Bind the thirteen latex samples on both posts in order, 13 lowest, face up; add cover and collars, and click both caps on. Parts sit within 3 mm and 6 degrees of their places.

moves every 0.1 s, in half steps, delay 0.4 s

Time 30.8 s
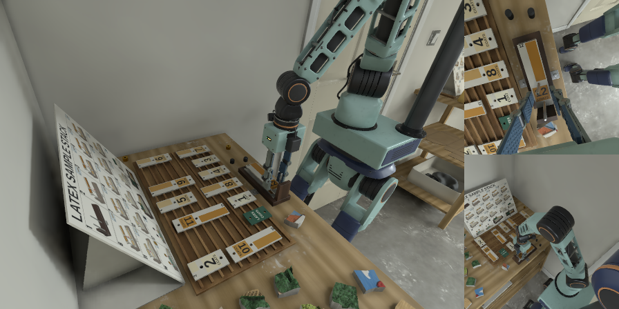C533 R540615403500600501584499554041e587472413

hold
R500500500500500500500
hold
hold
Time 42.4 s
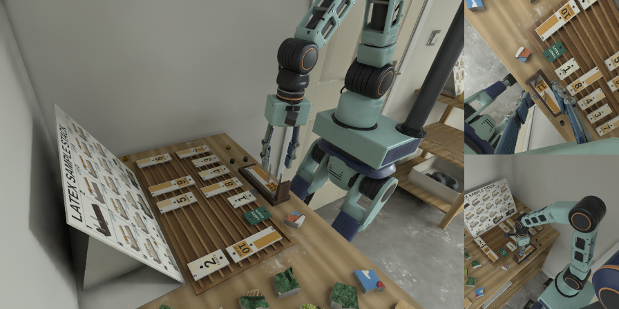C533 R539596401500600500402500479055e587463438

R473520438500538500500
R473520438500536500500
R473520438499538502500
R473520438497538501500
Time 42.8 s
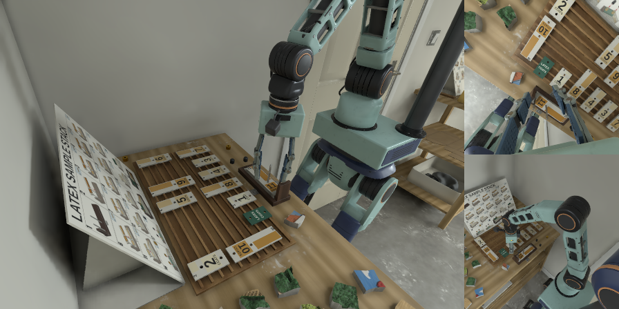C533 R532596385501600500401501512055e582467428

R475520438497536501500
R473520438499538502500
R475520438499538502500
R475522438499536502500
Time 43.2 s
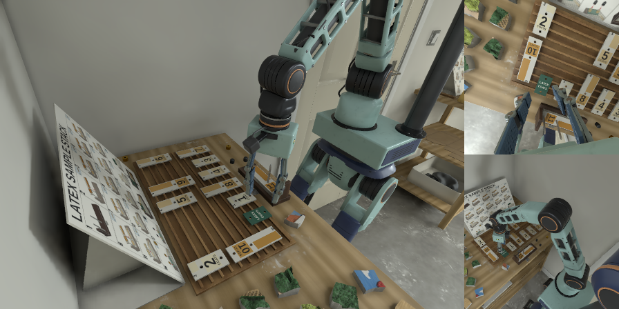C533 R527600373501600501407501536055e576474417

R476528446499536502500
R480532452497534501500
R488532468497526501500
R493526486499518502500
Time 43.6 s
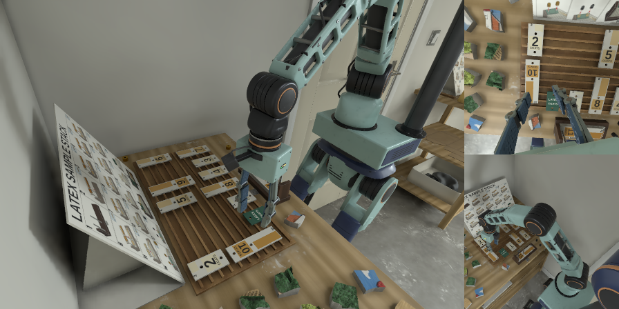C533 R521605358501600501423500564055e573483406

R498514495
hold
R500502500
hold
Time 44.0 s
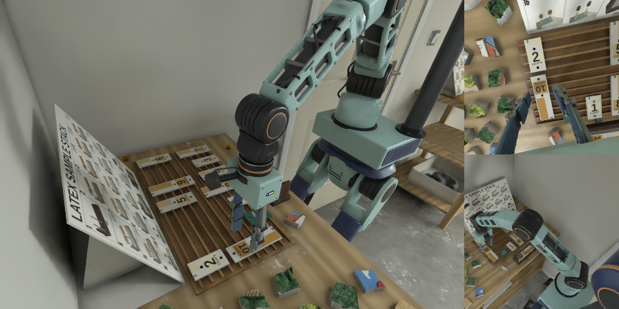C533 R517611348501600501441500581055e570492397

hold
R500512500
R500524500
R500526500
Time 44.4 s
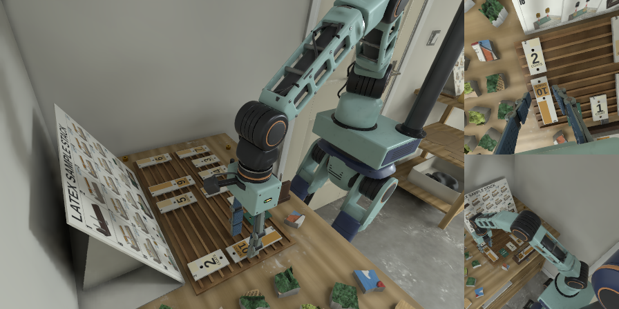C533 R517613347500600500444500583055e570493396

R500520500
hold
R500506500
hold
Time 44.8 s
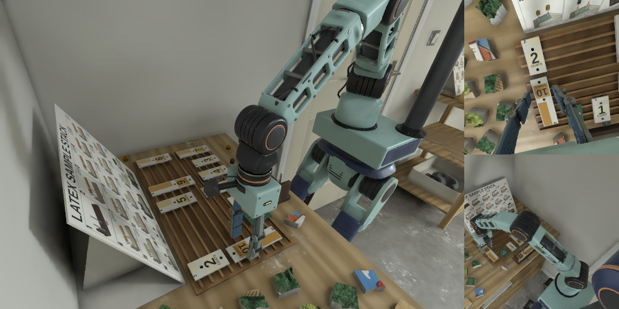C533 R517616347500600500444500583055e569494395

R500500500500500500477
hold
hold
hold
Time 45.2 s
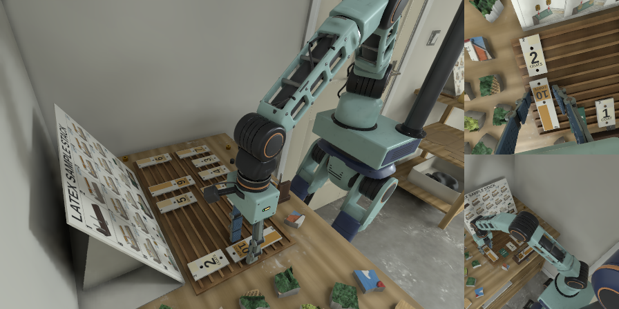C533 R517619347500600500444500583055e568496395

hold
hold
hold
hold
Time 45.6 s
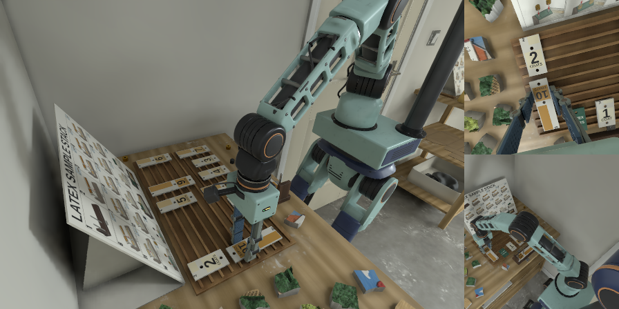C533 R517619347500600500444500583041e568496395

R500482504500496500500
R502464510500488500500
R507456519500476500500
R509462528500468500500
R511470538501464498500
